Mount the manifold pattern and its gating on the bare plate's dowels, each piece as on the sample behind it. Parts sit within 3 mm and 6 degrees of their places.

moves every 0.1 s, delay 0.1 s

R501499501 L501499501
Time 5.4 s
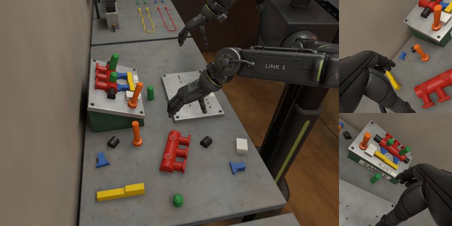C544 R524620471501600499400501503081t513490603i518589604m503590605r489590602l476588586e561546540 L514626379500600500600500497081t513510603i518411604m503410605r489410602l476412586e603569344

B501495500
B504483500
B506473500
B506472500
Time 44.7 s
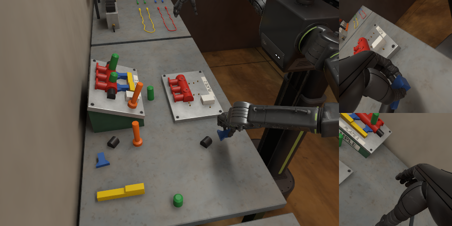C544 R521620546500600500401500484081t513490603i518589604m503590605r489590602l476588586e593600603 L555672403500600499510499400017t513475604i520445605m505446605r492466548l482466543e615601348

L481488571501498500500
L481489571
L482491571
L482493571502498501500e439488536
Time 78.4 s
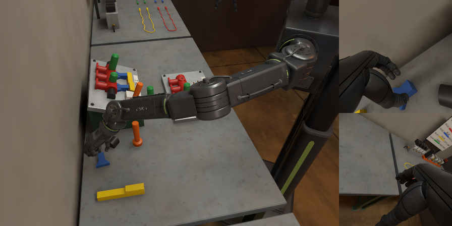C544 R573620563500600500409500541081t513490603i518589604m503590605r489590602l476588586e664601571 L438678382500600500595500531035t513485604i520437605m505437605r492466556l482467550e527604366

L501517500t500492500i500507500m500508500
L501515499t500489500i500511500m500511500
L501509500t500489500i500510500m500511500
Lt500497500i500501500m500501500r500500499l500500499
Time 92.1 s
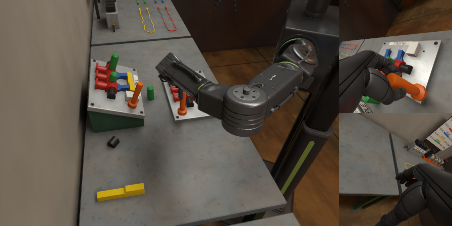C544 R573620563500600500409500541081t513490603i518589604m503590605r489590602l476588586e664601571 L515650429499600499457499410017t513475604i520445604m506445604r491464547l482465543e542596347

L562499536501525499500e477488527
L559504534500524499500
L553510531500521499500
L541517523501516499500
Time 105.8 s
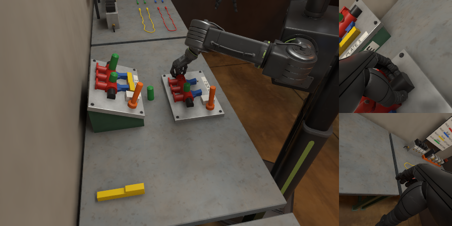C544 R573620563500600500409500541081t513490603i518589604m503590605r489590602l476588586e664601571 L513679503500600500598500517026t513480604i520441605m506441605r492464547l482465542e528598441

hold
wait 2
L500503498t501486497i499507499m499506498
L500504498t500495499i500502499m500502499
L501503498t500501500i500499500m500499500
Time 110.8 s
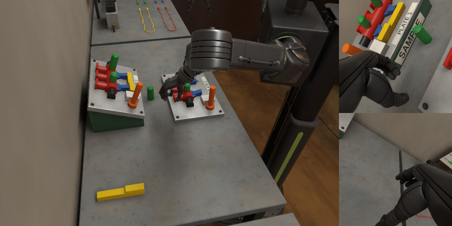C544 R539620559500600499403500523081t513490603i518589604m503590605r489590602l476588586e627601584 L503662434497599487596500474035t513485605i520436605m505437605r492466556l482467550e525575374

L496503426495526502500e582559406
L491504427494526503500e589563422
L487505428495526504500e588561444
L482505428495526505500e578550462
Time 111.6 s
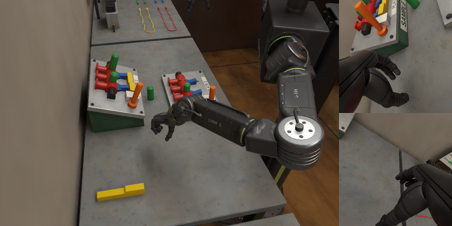C544 R539620559500600500403500523081t513490603i518589604m503590605r489590602l476588586e627600584 L493665387482597483567499425035t513485605i520436605m505437605r492466556l482467550e570606331

L463506434497525506500
L461507437497524506500
L459508440497523506500
L457510443498522506500
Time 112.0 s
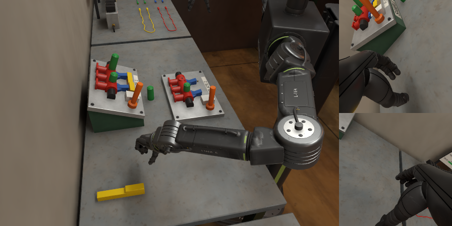C544 R539620559500600500403500523081t513490603i518589604m503590605r489590602l476588586e626600584 L480668366473595486544499410035t513485605i520436605m505437605r492466556l482467550e570605331

Re501500500 L457511447498521506500e448496521
L461512456499518506500
L469513468499514505500
L481510482
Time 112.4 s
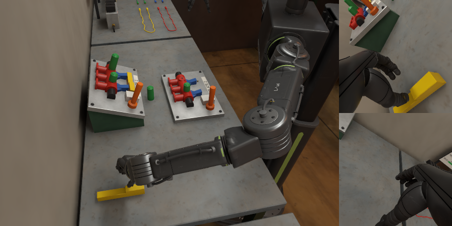C544 R539620559500600500403500523081t513490603i518589604m503590605r489590602l476588586e627601584 L467672350466594492523500403035t513485605i520436605m505437605r492466556l482467550e555603337

hold
hold
hold
hold
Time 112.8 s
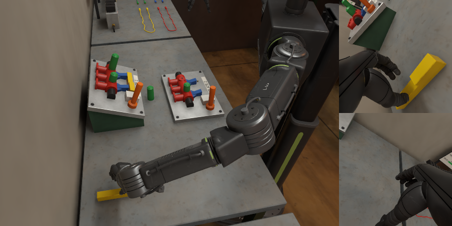C544 R539620559500600500403500523081t513490603i518589604m503590605r489590602l476588586e627601584 L463674346464593494518500402035t513485605i520436605m505437605r492466556l482467550e547605341

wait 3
L501499501
hold
L501499501
hold
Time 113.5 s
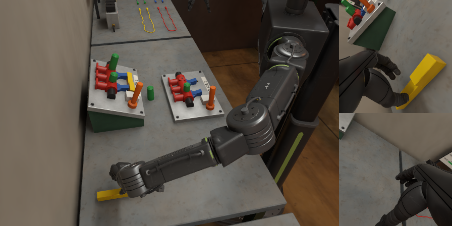C544 R539620559500600500403500523081t513490603i518589604m503590605r489590602l476588586e627600584 L463674347464593493518500402035t513485605i520436605m505437605r492466556l482467550e547605341

hold
L502505501
L503511501
L503519501e497512503
L502523500t500496500i500502500m500502500e495515505
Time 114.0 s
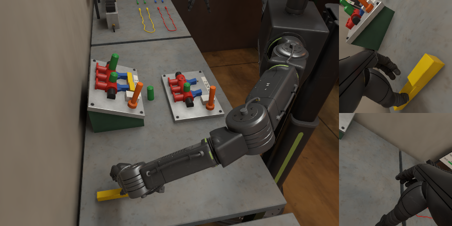C544 R539620559500600500403500523081t513490603i518589604m503590605r489590602l476588586e627600584 L463676347464593493518500402035t513485605i520436605m505437605r492466556l482467550e547606341

L501524500t500491500i500508500m500508500e495517506
L501521500t500488500i500511500m500511500
Lt500495500i500511500m500510500
L502506501i500505500m500502500
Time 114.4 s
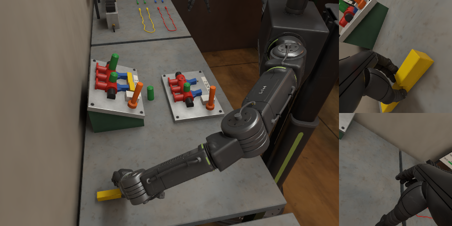C544 R539620559500600500403500523081t513490603i518589604m503590605r489590602l476588586e627601584 L463683347464593493518500402019t513476605i520445605m505445605r492466556l482467550e545611343

L502503500t501494498i499501499m500502499r500500499l500500499
Lt502484495i499503498m500505497r500500498l500500498
Lt503476491i499507497m499509496r500500497l501500498
Li499509497m499510496l501500498
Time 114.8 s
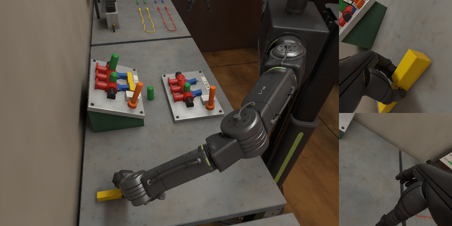C544 R539620559500600500403500523081t513490603i518589604m503590605r489590602l476588586e627601584 L463684347464593493518500402018t512476604i520446605m505446605r492466555l482467549e545611343

Lr500500498l501499498
Lr500500498
Li499510497r500500498l500500498
Lr500500498l500500498
L502493502500501500500
L503482505500502500500r500500498l500500498
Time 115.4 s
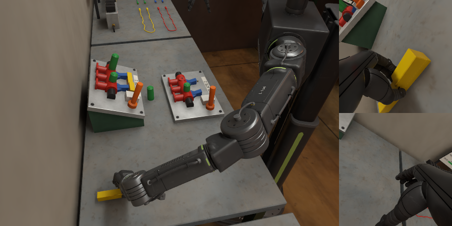C544 R539620559500600500403500523081t513490603i518589604m503590605r489590602l476588586e627600584 L463684347464593493518500402017t512475604i520446605m505446605r492466551l482467546e545612343

L509471515500505501500
L517464529500510501500
L526464543500515501500r500499498l500499499
L531467552500518500500
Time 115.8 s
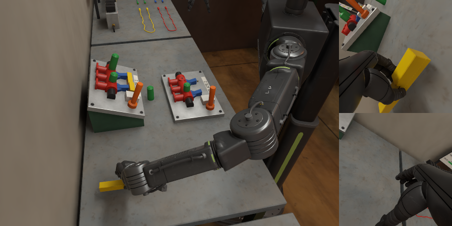C544 R539620559500600500403500523081t513490603i518589604m503590605r489590602l476588586e627601584 L466676352463593496511500401017t513475604i520445605m505445605r492467549l482467544e549608340

L534471556501519500500
L535474558501520499500
L535476559501520499500r499499499l500499499
L536477560500521499500
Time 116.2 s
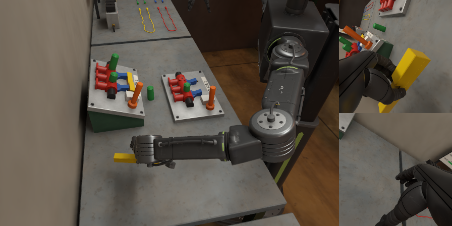C544 R539620559500600500403500523081t513490603i518589604m503590605r489590602l476588586e627600584 L477667370462593503490499400017t513475604i520445605m505445605r492466548l482466543e557604336

L536478561501521500500
L537479561501521500500
L536479561501521500500
L537480561501521499500
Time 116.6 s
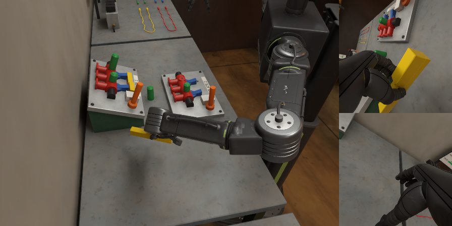C544 R539620559500600500403500523081t513490603i518589604m503590605r489590602l476588586e627600584 L488660390464593512468499405017t513475604i520445605m505445605r491465547l482465542e560603335

L536480561501521499500
L536481560500521499500
L536481561500521499500
L537482561500521500500e471496515
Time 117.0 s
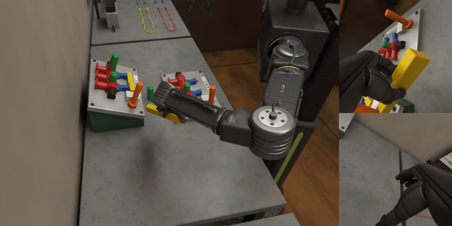C544 R539620559500600500403500523081t513490603i518589604m503590605r489590602l476588586e627600584 L499654410468593519447499415017t513475604i520445605m505445605r491465547l482465542e556603336

L537483561501521500500e466495519
L537483561501522500500e463494525
L536484561501522499500e460494529
L536485562501521499500e457495534
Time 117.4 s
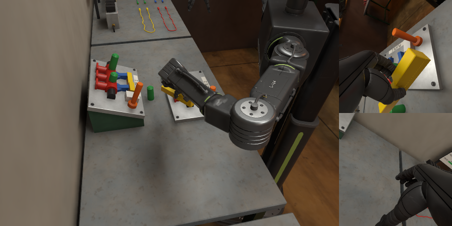C544 R539620559500600500403500523081t513490603i518589604m503590605r489590602l476588586e627600584 L511649430473593526429499430017t513475604i520445605m505445605r491465547l482465542e546602342

L536487562501521499500e455493542
L537489562501521500500
L537493562501522500500t503480493i498511497m500511495r500499500
L538498562501522500500
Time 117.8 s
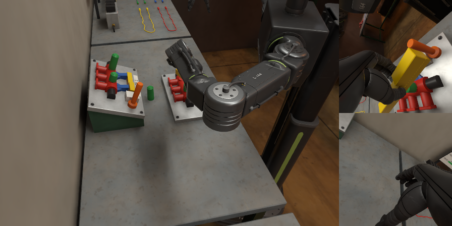C544 R539620559500600500403500523081t513490603i518589604m503590605r489590602l476588586e627600584 L522645450480593532414499448017t513475604i520445605m505445605r491465547l482465542e532600354

L537507561501521499500e461502563
L535519558500520499500e465508566
L531533551500517499500e473514564
L525547542501514500500
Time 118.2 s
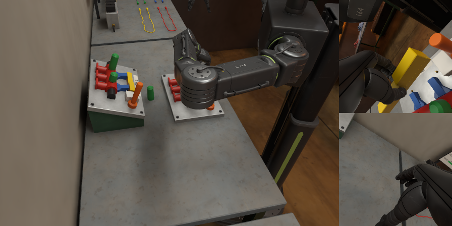C544 R539620559500600500403500523081t513490603i518589604m503590605r489590602l476588586e627600584 L534648469489593535405500469017t513475604i519445605m505446605r491464547l482465542e519600373

L519555530501510500500
L513558518501507500500
L508553509e499530519
L504545503e501523510
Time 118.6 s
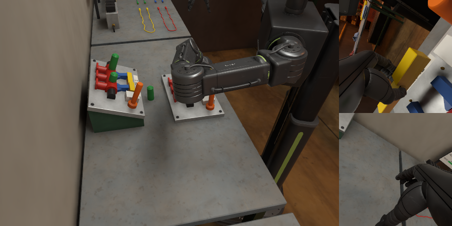C544 R539620559500600500403500523081t513490603i518589604m503590605r489590602l476588586e627601584 L539665479493593536402500480017t513475604i519445605m505446605r491464547l482465542e515609389

L502532501
hold
hold
hold
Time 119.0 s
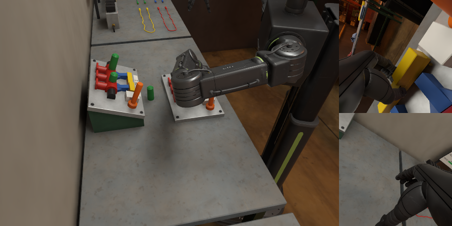C544 R539620559500600500403500523081t513490603i518589604m503590605r489590602l476588586e627600584 L540675480493593536402500481017t513475604i519445605m505446605r491464547l482465542e515615391

L501500498
hold
hold
L500499498500501501500t501480493
L500499497499502501500
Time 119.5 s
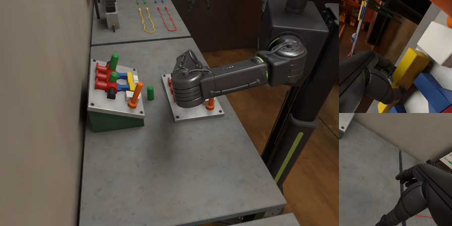C544 R539620559500600500403500523081t513490603i518589604m503590605r489590602l476588586e627600584 L540676480493593536402500481017t513475604i519445605m505446605r491464547l482465542e515615391

L499500497498503501500
L499500496497503501500
L500502497
L500503498499501501500
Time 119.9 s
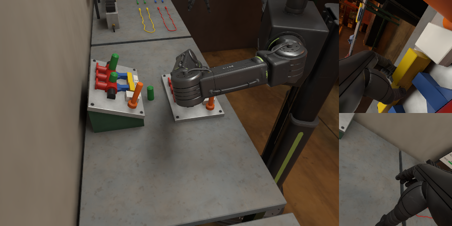C544 R539620559500600500403500523081t513490603i518589604m503590605r489590602l476588586e627600584 L540676479493594535401499484017t513475604i519446605m505446605r491464547l482465542e515615392

L500505499
L500505499
L501506498
L501506498
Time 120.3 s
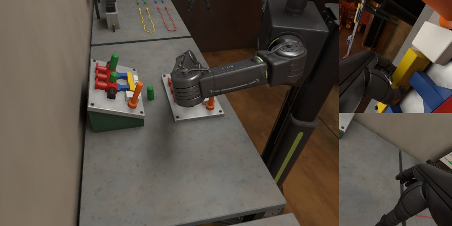C544 R539620559500600500403500523081t513490603i518589604m503590605r489590602l476588586e627600584 L539678479493594534401498485017t513475604i519446605m505446605r491464547l482465542e515615392

L501506499
L501505499
L501503499
hold
